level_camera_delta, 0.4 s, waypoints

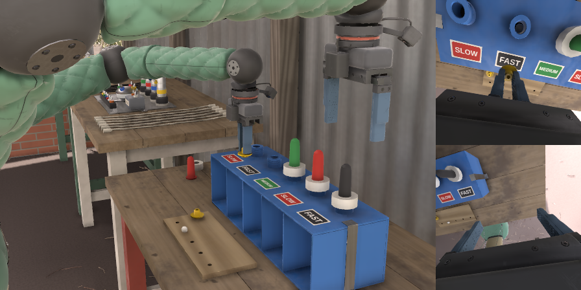R 206 212 794, 0 100 0, 37 0 -93, 110. L 60 399 1280, -1 100 0, 37 0 -93, 15. Base. Camera 611, -1 29 96, 100 2 0

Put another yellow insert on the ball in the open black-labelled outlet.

R499499500500500500500 L572495526500500499485 B500500500
